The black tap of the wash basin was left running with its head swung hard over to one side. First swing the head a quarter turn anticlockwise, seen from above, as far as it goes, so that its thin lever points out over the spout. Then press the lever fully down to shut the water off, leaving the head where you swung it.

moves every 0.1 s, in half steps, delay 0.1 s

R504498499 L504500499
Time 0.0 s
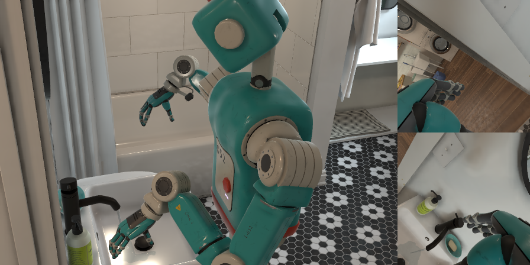C530 R480665540500600500405500469063t510492581i514569582m503570583r492570580l481569568e536653524 L473682440500600500595500531063t510508581i514431582m503430583r492430580l481431568e525666410

Rm500499500
Ri499500500m500487499r500493501l500499501
Ri497500500m500471490r500472496l501484505
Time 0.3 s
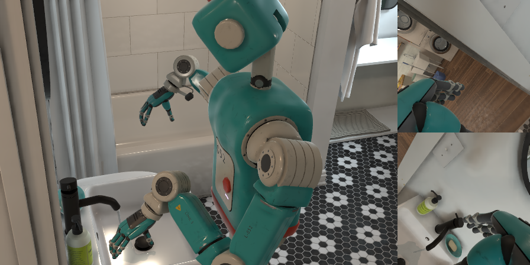C530 R480665540500600500405500469063t510492581i514569582m503566583r492568581l481568568e536653524 L473682440500600500595500531063t510508581i514431582m503430583r492430580l481431568e525666410

Ri496500500m501464475r501461481l504464497
Rm502474472r502467465l505460479
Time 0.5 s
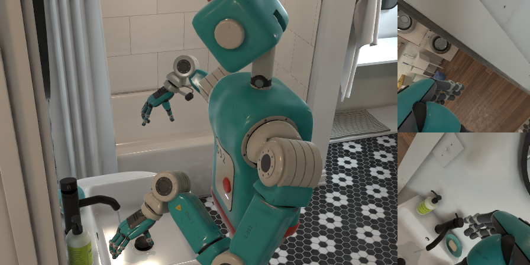C530 R480665540500600500405500469056t510492581i512569582m502547577r492550579l482558572e536653524 L473682440500600500595500531063t510508581i514431582m503430583r492430580l481431568e525666410

Rm501489480r501485469l503475470
Rr501497483l501493477
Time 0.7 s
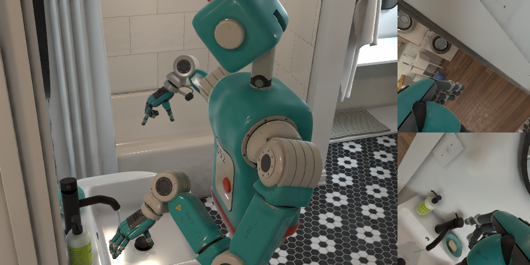C530 R480665540500600500405500469048t510492581i510569582m504530557r493527554l486527557e536653524 L473682440500600500595500531063t510508581i514431582m503430583r492430580l481431568e525666410

Rm500499495l500501490
Rl500500497
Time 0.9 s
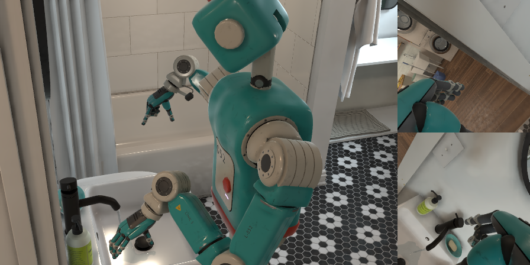C530 R480665540500600500405500469047t510492581i510569582m504529551r494527545l486525542e536653524 L473682440500600500595500531063t510508581i514431582m503430583r492430580l481431568e525666410

R503504497r500500499l500500497 L503502497
R503514497l500500498e503510503 L503514497e498514501
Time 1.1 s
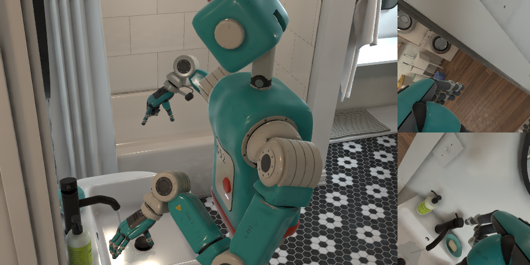C530 R480665540500600500405500469047t510492581i510569582m504529550r494527544l486525541e536653524 L473682440500600500595500531063t510508581i514431582m503430583r492430580l481431568e525666410

R504528499e506524506 L504528499e497532503
R504540499e506534506 L502542499e499544503
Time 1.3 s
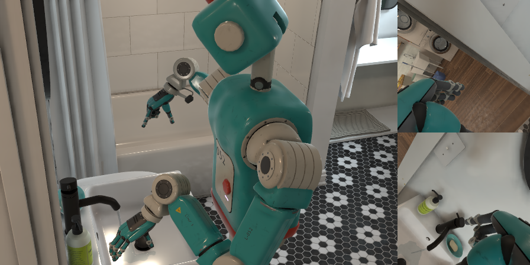C530 R480667540500600500405500469047t510492581i510569582m504529549r494527544l486525539e536654524 L473684440500600500595500531063t510508581i514431582m503430583r492430580l481431568e525667409

R502550499e507538502 L502552499e503544501
R502550499e504538501 L504550499e502542499
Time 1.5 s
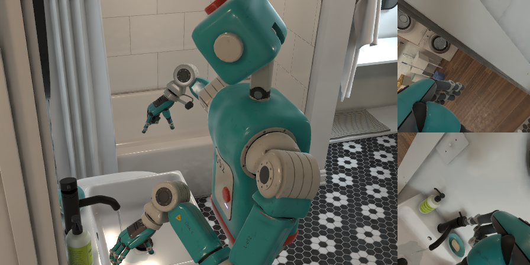C530 R480674540500600500405500469047t510492581i510569582m504529549r494527544l486526539e537659524 L473691440500600500595500531063t510508581i514431582m503430583r492430580l481431568e525674410

R503544497e504538501 L503542497e500542500
R503540497e503538501 L503540497e499542503
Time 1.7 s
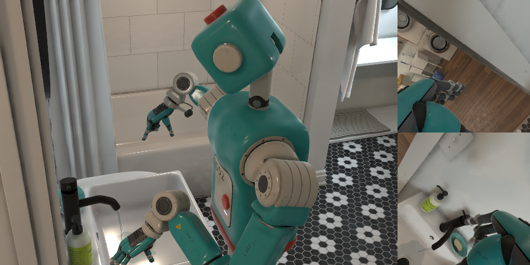C530 R480678541500600500405500469047t510492581i510569582m504529549r494527544l486526539e537661524 L473695440500600500595500531063t510508581i514431582m503430583r492430580l481431568e526677409

R504540499e503538501 L504542499e499542503
R504538499e501538504 L502540499e499542503
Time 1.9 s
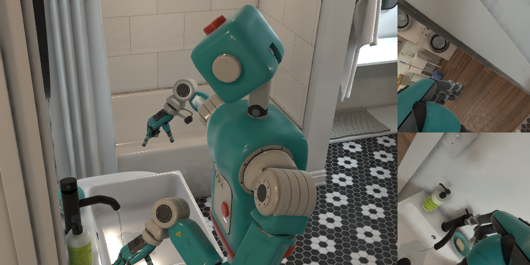C530 R480682540500600500405500469047t510492581i510569582m504529549r494527544l486526539e538666524 L473699440500600500595500531063t510508581i514431582m503430583r492430580l481431568e526681409

R504540499e503538501 L502540499e498542501
R503540497e503536503 L504538499e498542501
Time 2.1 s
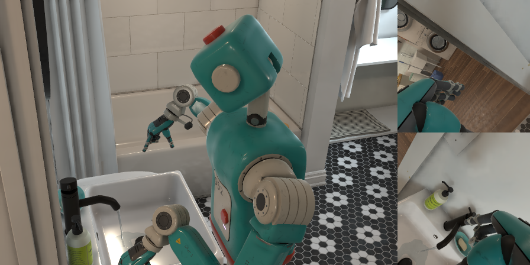C530 R480688540500600500405500469047t510492581i510569582m504529549r494527544l486526539e538672525 L473705440500600500595500531063t510508581i514431582m503430583r492430580l481431568e526688410

R503538497e503536503 L503538497e498542501
R502532499e500534506 L501532497e494542502
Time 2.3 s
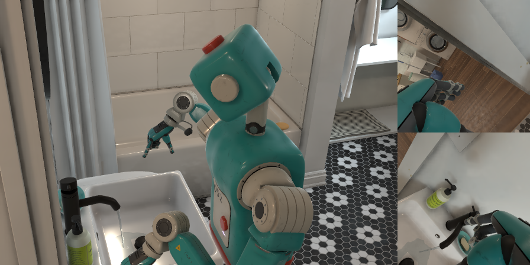C530 R480691540500600500405500469047t510492581i510569582m504529549r494527544l486526539e539674525 L473708440500600500595500531063t510508581i514431582m503430583r492430580l481431568e525690409

R502520499e500526506 L502520499e492532502
Re501510504
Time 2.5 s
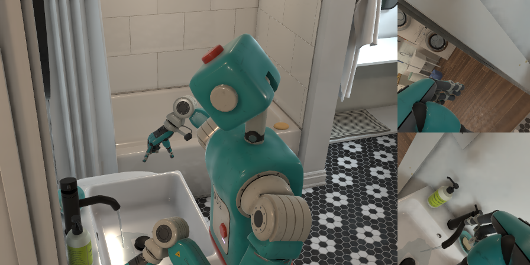C530 R480694540500600500405500469047t510492581i510569582m504529549r494527544l486526539e539677525 L473711440500600500595500531063t510508581i514431582m503430583r492430580l481431568e525695409

hold
hold
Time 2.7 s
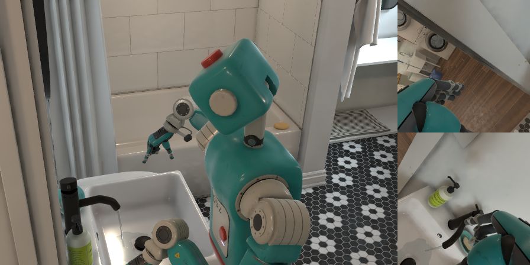C530 R479694540500600500405500469047t510492581i510569582m504529549r494527544l486526539e539679526 L473711440500600500595500531063t510508581i514431582m503430583r492430580l481431568e524697410

hold
hold
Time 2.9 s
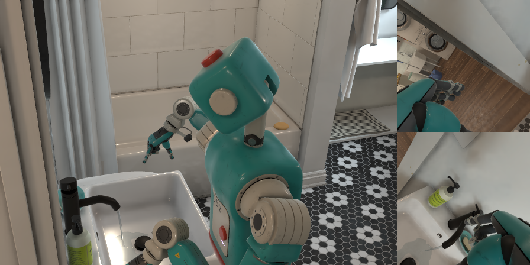C530 R480695540500600500405500469047t510492581i510569582m504529549r494527544l486526539e539679526 L473711440500600500595500531063t510508581i514431582m503430583r492430580l481431568e525696410

R491502497500504500500
R473506494501510502500
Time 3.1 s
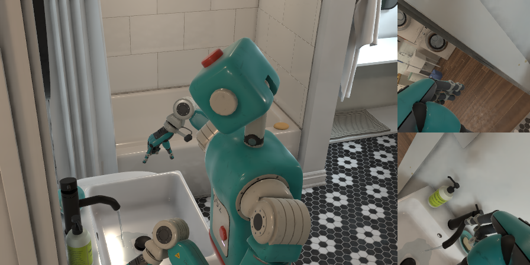C530 R479695540500600500405500469047t510492581i510569582m504529549r494527544l486526539e539679526 L473711440500600500595500531063t510508581i514431582m503430583r492430580l481431568e525696410

R451512490501518502500
R431516488501524502500
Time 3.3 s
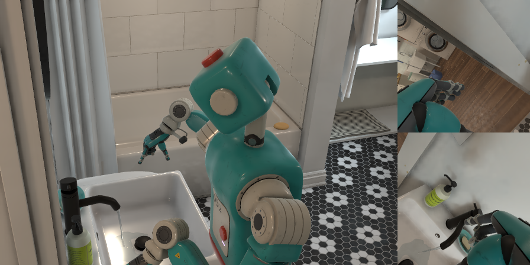C530 R475696540500600500404500474047t510492581i510569582m504529549r494527544l486526539e537679526 L473711440500600500595500531063t510508581i514431582m503430583r492430580l481431568e525696410

R419518488501528502500
R410520486499532504500
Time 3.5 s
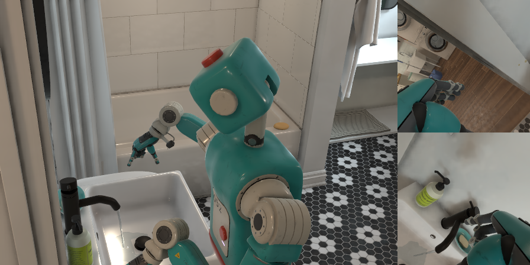C530 R465698538499600500401499486047t510492581i510569582m504529549r494527544l486526539e529681528 L473711440500600500595500531063t510508581i514431582m503430583r492430580l481431568e525696410

R405522485499534504500
R405522484501534504500
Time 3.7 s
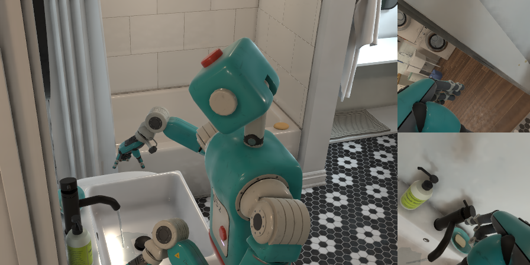C530 R454701537498600500400498498047t510492581i510569582m504529549r494527544l486526539e522682528 L473711440500600500595500531063t510508581i514431582m503430583r492430580l481431568e525696410

R405522484501532504500
R407522485501532504500
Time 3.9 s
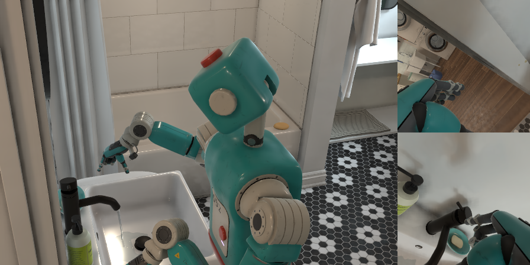C530 R446703536498600501400498507047t510492581i510569582m504529549r494527544l486526539e518682528 L473711440500600500595500531063t510508581i514431582m503430583r492430580l481431568e525696410

R410524486501532504500
R414526487499530504500
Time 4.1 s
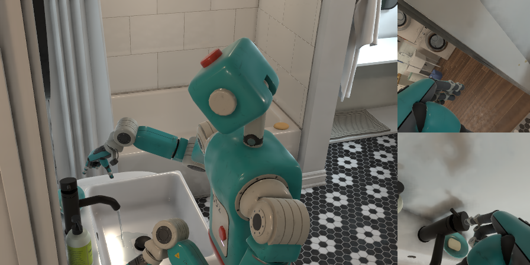C530 R436705535497600501402497519047t510492581i510569582m504529549r494527544l486526539e509682527 L473711440500600500595500531063t510508581i514431582m503430583r492430580l481431568e525696410

R431532488499526504500
R450538488501522502500
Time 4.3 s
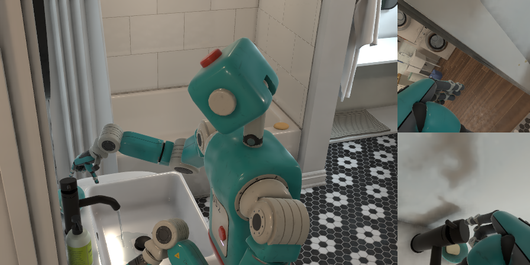C530 R425710534495600501405495531047t510492581i510569582m504529549r494527544l486526539e497682523 L473711440500600500595500531063t510508581i514431582m503430583r492430580l481431568e525696410

R472540492501512502500
R490540495501504502500
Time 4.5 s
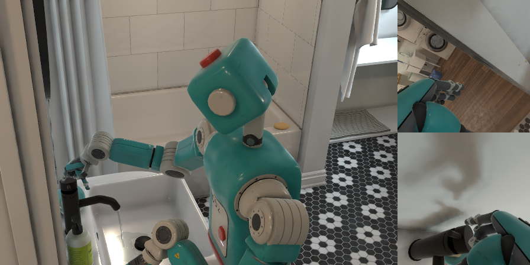C530 R422713533495600502407495536047t510492581i510569582m504529549r494527544l486526539e495682521 L473711440500600500595500531063t510508581i514431582m503430583r492430580l481431568e525696410

R501538497
R504530499 L504500499
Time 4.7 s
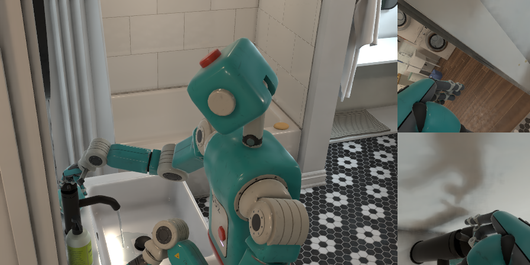C530 R421717533495600502407494537047t510492581i510569582m504529549r494527544l486526539e493683519 L473711440500600500595500531063t510508581i514431582m503430583r492430580l481431568e525696410

R504516499
hold
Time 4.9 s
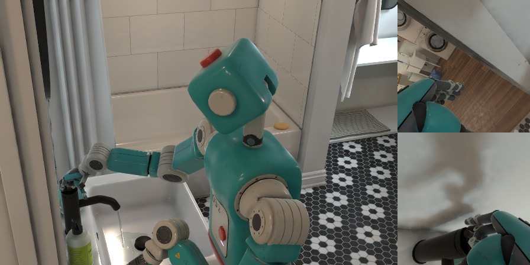C530 R421721533495600502407494537047t510492581i510569582m504529549r494527544l486526539e493683517 L473712440500600500595500531063t510508581i514431582m503430583r492430580l481431568e525696410

hold
hold
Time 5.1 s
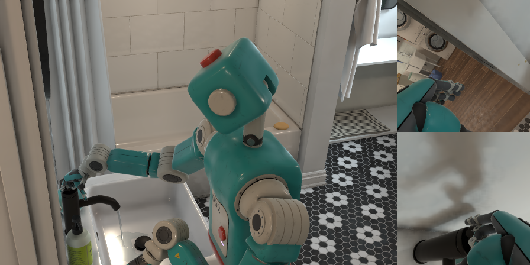C530 R421721533495600502407494537047t510492581i510569582m504529549r494527544l486526539e493683517 L473712440500600500595500531063t510508581i514431582m503430583r492430580l481431568e525696410

hold
hold
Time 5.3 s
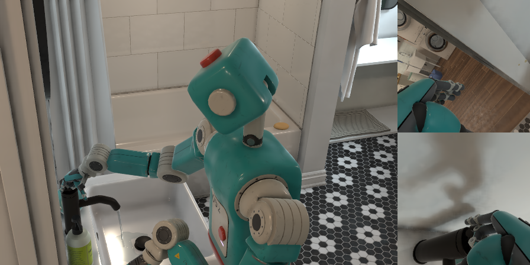C530 R421721533495600502407494537047t510492581i510569582m504529549r494527544l486526539e493683517 L473712440500600500595500531063t510508581i514431582m503430583r492430580l481431568e525696410

R508496498
hold
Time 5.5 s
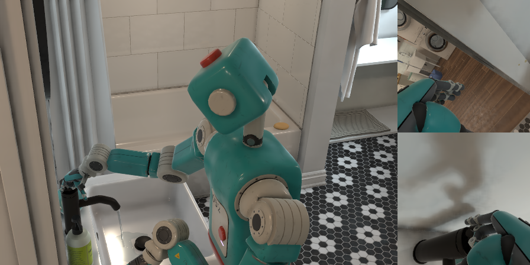C530 R421721533495600502407494537047t510492581i510569582m504529549r494527544l486526539e493683517 L473712440500600500595500531063t510508581i514431582m503430583r492430580l481431568e525696410

hold
hold
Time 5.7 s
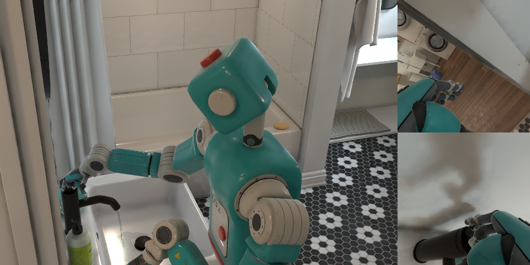C530 R421720533495600502407494537047t510492581i510569582m504529549r494527544l486526539e493684518 L473712440500600500595500531063t510508581i514431582m503430583r492430580l481431568e525696410

R516496497
R527496500
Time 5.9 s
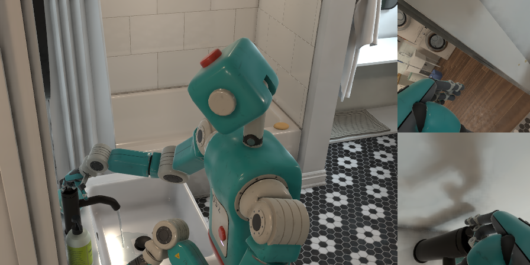C530 R421720533495600502407494537047t510492581i510569582m504529549r494527544l486526539e493684518 L473712440500600500595500531063t510508581i514431582m503430583r492430580l481431568e525696410

R537498503
R538498509
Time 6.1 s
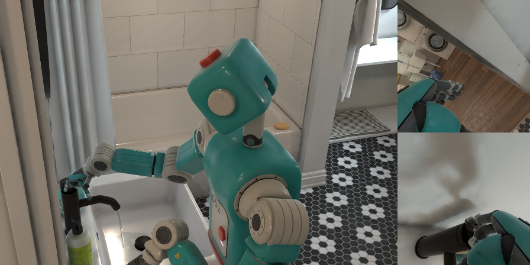C530 R424720533495600502407494537047t510492581i510570581m504529549r494527544l486526539e496685519 L473712440500600500595500531063t510508581i514431582m503430583r492430580l481431568e525696410

R538498515
R534498523
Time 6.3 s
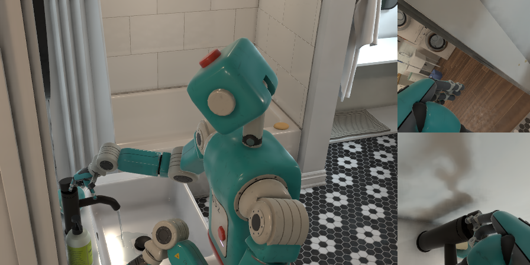C530 R429720535495600502407494537048t510492581i511571581m504529549r494527544l486526539e501685521 L473712440500600500595500531063t510508581i514431582m503430583r492430580l481431568e525696410

R528498529i499497501
R521498533500502500500
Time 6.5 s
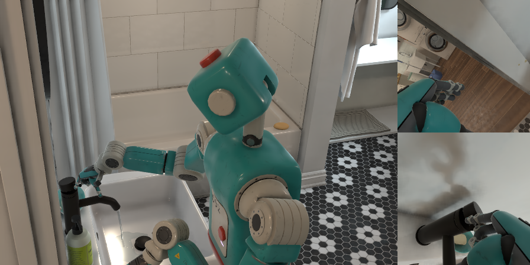C530 R431720537495600502407494536048t510492581i511571581m504529549r494527544l486526539e503685522 L473712440500600500595500531063t510508581i514431582m503430583r492430580l481431568e525696410

R512498532
R506498527i498499500
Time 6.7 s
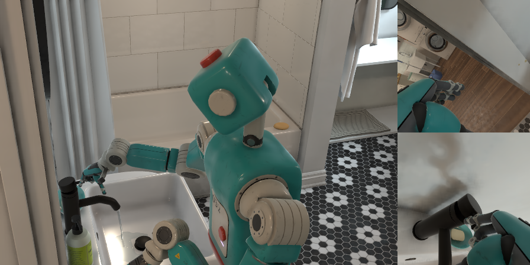C530 R433720541495600502407494537046t510492581i511568582m504529549r494527544l486526539e504684524 L473712440500600500595500531063t510508581i514431582m503430583r492430580l481431568e525696410

R503498516
Ri498501499
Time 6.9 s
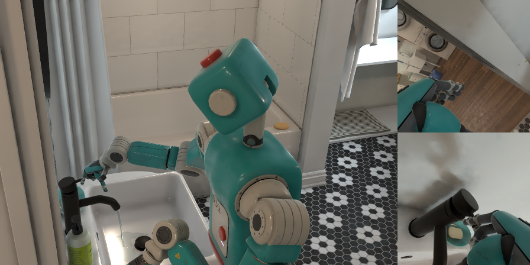C530 R433720543495600502407494537046t510492581i511567583m504529549r494527544l486526539e504684524 L473712440500600500595500531063t510508581i514431582m503430583r492430580l481431568e525696410

Ri498502499
Ri497504499
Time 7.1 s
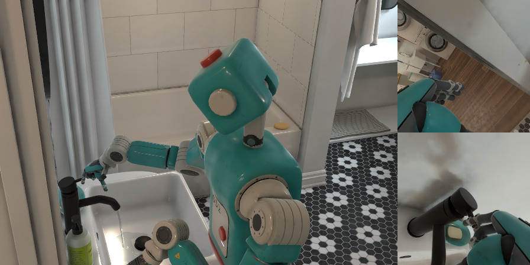C530 R433720543495600502407494537045t510492581i511566583m504529549r494527544l486526539e504683524 L473712440500600500595500531063t510508581i514431582m503430583r492430580l481431568e525696410

hold
Ri497504498
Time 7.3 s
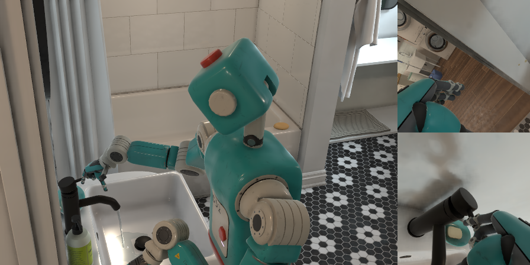C530 R433720543495600502407494537046t510492581i510567583m504529549r494527544l486526539e504683524 L473712440500600500595500531063t510508581i514431582m503430583r492430580l481431568e525696410

Ri498504498
R506496494i498505498
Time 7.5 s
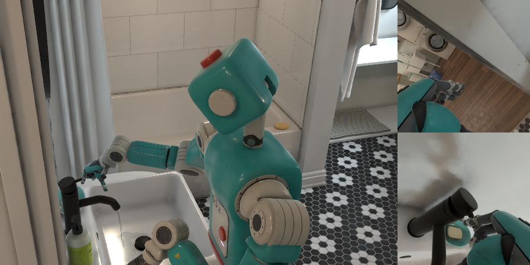C530 R433720543495600502407494537045t510492581i510567583m504529549r494527544l486526539e504683524 L473712440500600500595500531063t510508581i514431582m503430583r492430580l481431568e525696410

R510496484
R508486485i498505498
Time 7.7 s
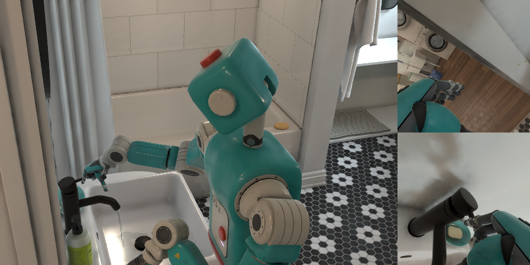C530 R433720542495600502407495537047t510492581i509570581m504529549r494527544l486526539e505684524 L473712440500600500595500531063t510508581i514431582m503430583r492430580l481431568e525696410

R504474492i500502499
R501472502i501499500
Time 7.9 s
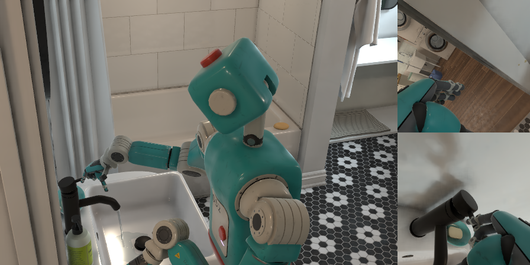C530 R434718542495600502407494537048t510492581i508571581m504529549r494527544l486526539e505684525 L473712440500600500595500531063t510508581i514431582m503430583r492430580l481431568e525696410

R497476511i502499501
R495490512
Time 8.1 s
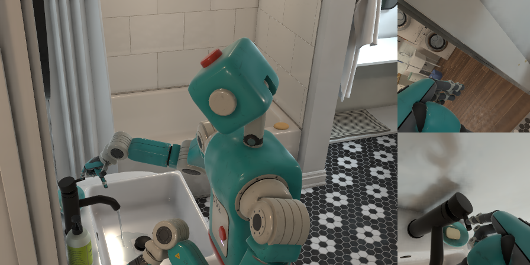C530 R433715543495600502407494537048t510492581i509571581m504529549r494527544l486526539e505682526 L473712440500600500595500531063t510508581i514431582m503430583r492430580l481431568e525696409

R500508508i501499501
R508518504
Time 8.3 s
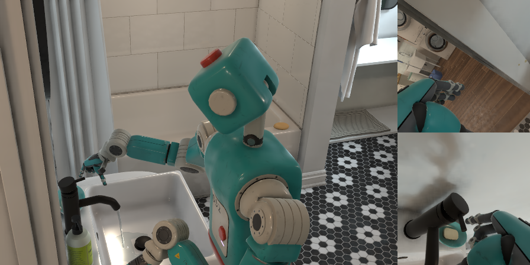C530 R432716544495600502407494537047t510492581i510570581m504529549r494527544l486526539e504682526 L473712440500600500595500531063t510508581i514431582m503430583r492430580l481431568e525696410

R513520500
R513520500
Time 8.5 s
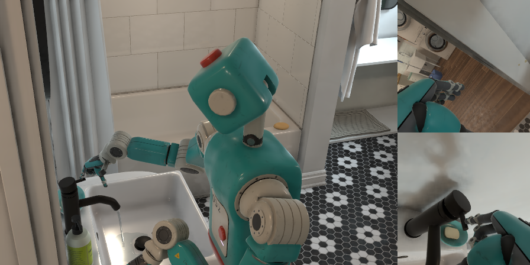C530 R433718544495600502407494537047t510492581i510570581m504529549r494527544l486526539e505683525 L473712440500600500595500531063t510508581i514431582m503430583r492430580l481431568e525696409

R510522499
R506516498
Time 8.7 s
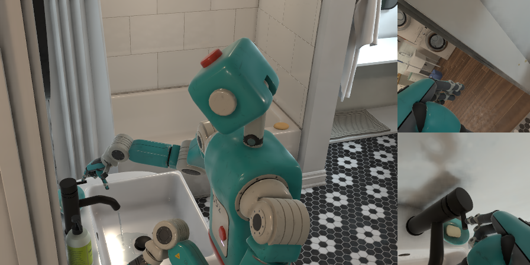C530 R434721544495600502407494537048t510492581i510571581m504529549r494527544l486526539e505683525 L473712440500600500595500531063t510508581i514431582m503430583r492430580l481431568e525696410

Ri500498501
Ri500497501
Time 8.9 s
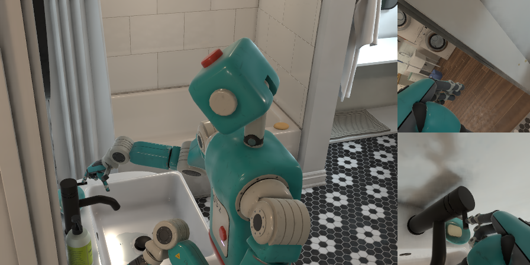C530 R434721544494600502407494537048t510492581i510572581m504529549r494527544l486526539e505684525 L473712440500600500595500531063t510508581i514431582m503430583r492430580l481431568e525696410

Ri500496501
hold
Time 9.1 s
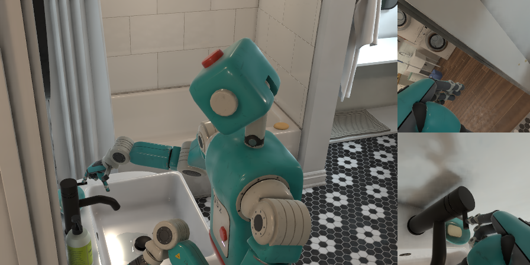C530 R434721544494600503407493537048t510492581i510571581m504529549r494527544l486526539e505684524 L473712440500600500595500531063t510508581i514431582m503430583r492430580l481431568e525696410

R504500499i500496501
R506488500
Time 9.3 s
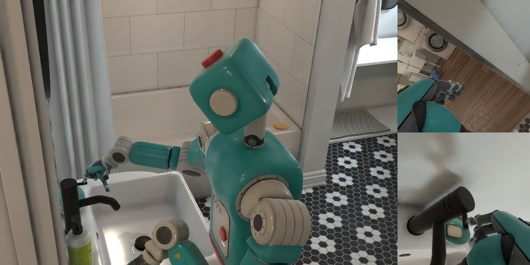C530 R434721544494600503407493537047t510492581i510570581m504529549r494527544l486526539e505684524 L473712440500600500595500531063t510508581i514431582m503430583r492430580l481431568e525696410

R513472500
R531452499
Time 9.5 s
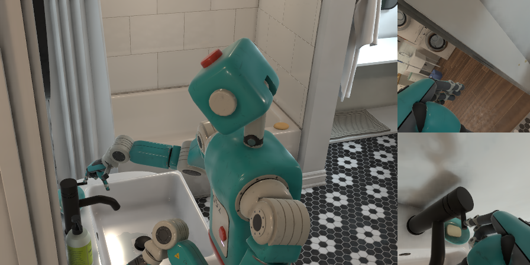C530 R434720544494600502407494537045t510492581i510566583m504529549r494527544l486526539e505683525 L473712440500600500595500531063t510508581i514431582m503430583r492430580l481431568e525696410

R554440498i500504499
R577446497
